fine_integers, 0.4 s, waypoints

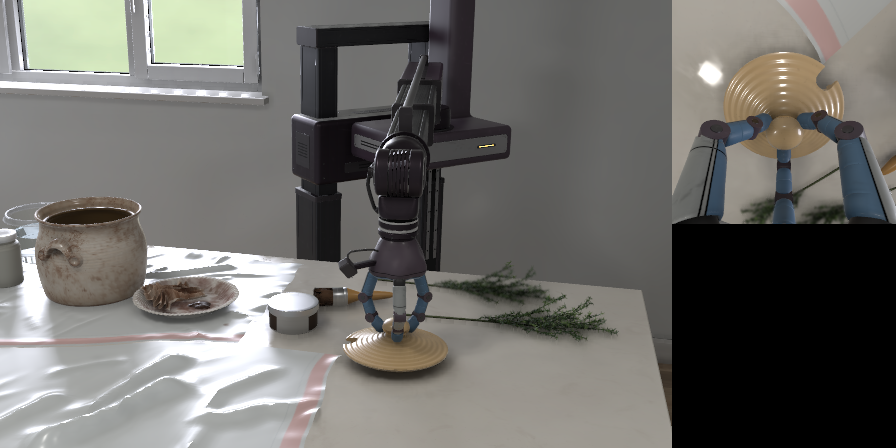R 808 -593 963, 0 0 -100, -87 49 0, 34, tips 0 -24 145, 22 13 145, -23 13 146. Camera 1819 -1296 1506, -82 48 -29, 51 86 0
80817,-59330,96270,15845,-27122,-70,3408,0,-2401,14476,2156,1292,14534,-2256,1288,14574

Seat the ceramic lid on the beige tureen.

80759,-59275,105927,15847,-27123,-61,1939,0,262,12957,-1315,-680,11949,1444,-712,11874
